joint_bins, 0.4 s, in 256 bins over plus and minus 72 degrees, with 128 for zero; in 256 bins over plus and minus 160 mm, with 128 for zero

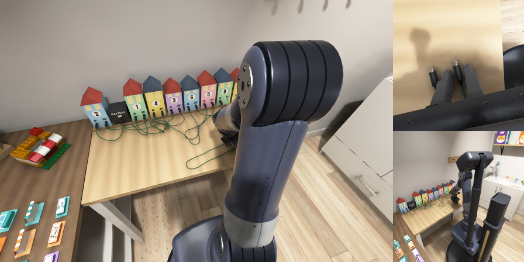R joints 13 22 114 -37 39 93, 395 -163 15, 9 -41 -91, -98 -21 -1, 22. Torso joints 326. Base. Head -16 48. Camera 16 131 601, 64 -19 -74, -28 -96 0

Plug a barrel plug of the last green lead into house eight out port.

128 128 128 127 128 129 0 128 128 128 128 128 128
